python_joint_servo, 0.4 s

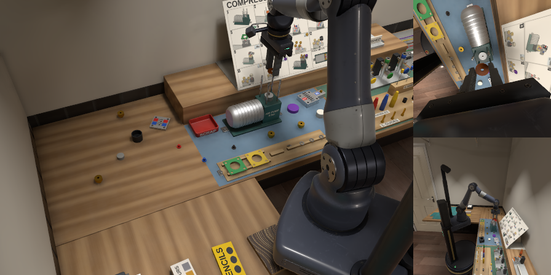R joints 49 35 79 0 66 -100, 376 -362 211, 0 0 -100, 78 -63 0, 30. Torso joints 580. Base. Camera 79 685 964, 32 -63 -71, -89 -46 1
arm.servo_j([0.857, 0.615, 1.380, 0.007, 1.147, -1.751])
arm.gripper.move(0.030)
torso.move(0.580)
base.move(0.000, 0.000, 0.000)

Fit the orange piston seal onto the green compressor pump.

arm.servo_j([0.858, 0.712, 1.417, 0.007, 1.007, -1.754])
arm.gripper.move(0.025)
